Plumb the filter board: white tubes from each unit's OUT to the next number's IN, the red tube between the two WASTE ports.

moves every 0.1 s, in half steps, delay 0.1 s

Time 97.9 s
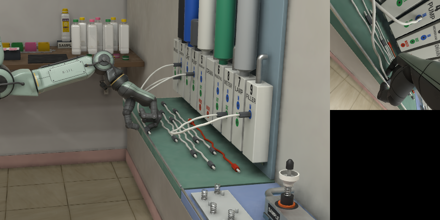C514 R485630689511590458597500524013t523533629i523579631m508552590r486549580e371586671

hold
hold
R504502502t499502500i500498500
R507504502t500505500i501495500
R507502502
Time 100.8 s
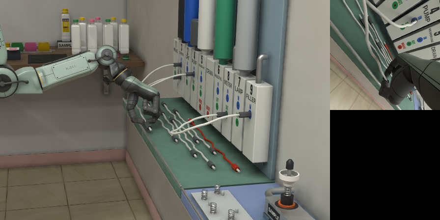C514 R488625689510590459597500524000t523541629i526562630m508553578r486550570e374586672

hold
hold
hold
R500496500500498500500
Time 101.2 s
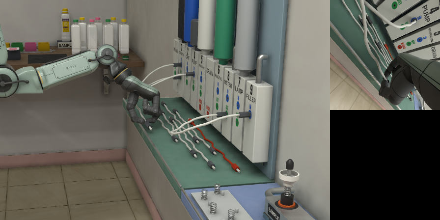C514 R488625689510590459597500525000t523541629i526562630m508553578r486550570e374586672

R500490500499496499500
R498476504499488499500
R495460513499478496500
R491436525497468491500
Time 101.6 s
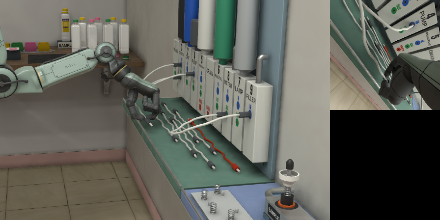C514 R488618691518589459593498537000t523541629i526562630m508553578r486550570e373586672

R488418539496460490500i500496498
R486410549496456490500
R489410555496454490500t500506498i500495498m500500499
R493416565495454491500t500507497r500501499
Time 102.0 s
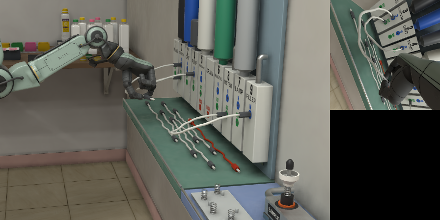C514 R486601701536586465578493562000t523541629i525562630m508553578r486550570e371586671

R498424574493452490500i501494497m500501498r500501498
R506438585493452493500t500508496i501493496
R516456592492452494500t500509496
R527480598492452497500
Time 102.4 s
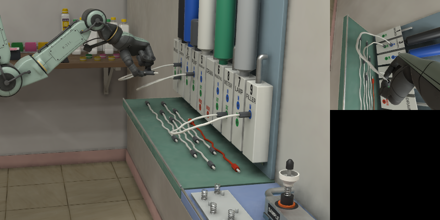C514 R488587720552581475551494586000t523541629i525562630m508554576r486551568e379585676

R535504599493454498500
R543528589494454500500
R549550575496454501500
R552564555499454501500
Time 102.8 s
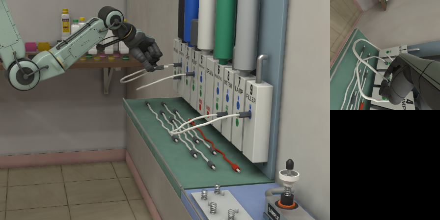C514 R498594741559580492514499599000t523542629i525562630m508554576r486551568e392581682

R551568534500458500500
R545550518500466500500
R535528508500474500500
R523510503500484500500
